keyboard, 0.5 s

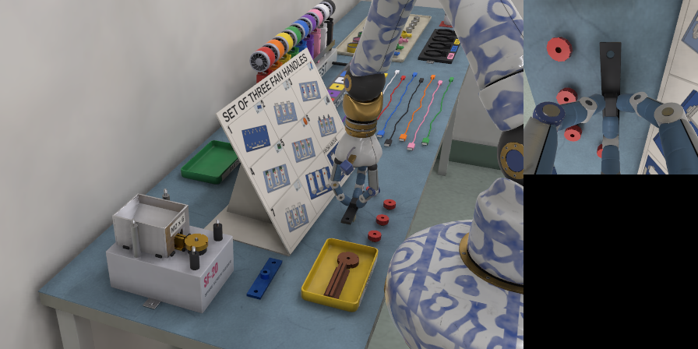R 190 661 1086, 0 100 0, -61 0 79, 14, tips 0 -15 146, 13 8 147, -13 8 146. Base. Camera 714, 0 49 87, 100 0 0

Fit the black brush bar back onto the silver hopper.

> r31 x14
